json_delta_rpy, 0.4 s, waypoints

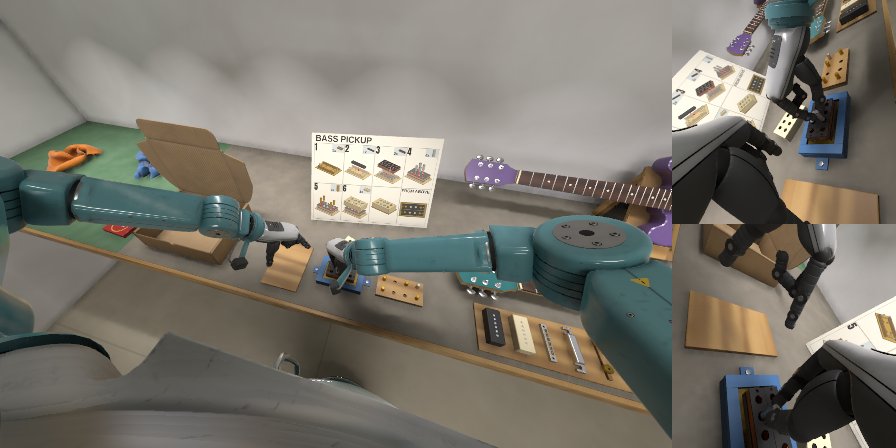R 414 102 889, 0 0 -100, 70 72 0, 0, tips 15 37 124, 17 56 125, 7 45 63. L 393 233 934, 1 0 -100, -71 70 0, 68, tips 15 10 124, 15 -103 125, 6 -43 74. Base. Head 16 50. Camera 113 21 1455, 61 18 -77, 27 -96 0

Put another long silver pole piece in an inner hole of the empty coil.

{"right": {"position": {"x": 0.2, "y": -0.1, "z": -4.5}, "thumb": {"thumb_x": 3.0, "thumb_y": 13.0, "thumb_z": -5.0}, "index": {"index_x": 1.9, "index_y": -13.1, "index_z": -5.0}, "middle": {"middle_x": 0.0, "middle_y": 0.0, "middle_z": -0.1}}, "left": {"position": {"x": 0.2, "y": 0.0, "z": 0.0}, "thumb": {"thumb_x": 0.0, "thumb_y": -0.5, "thumb_z": -0.2}, "index": {"index_x": 0.0, "index_y": 0.0, "index_z": 0.1}, "middle": {"middle_x": 0.0, "middle_y": 0.0, "middle_z": 0.1}}, "head": {"pan": -0.1, "tilt": 0.0}}
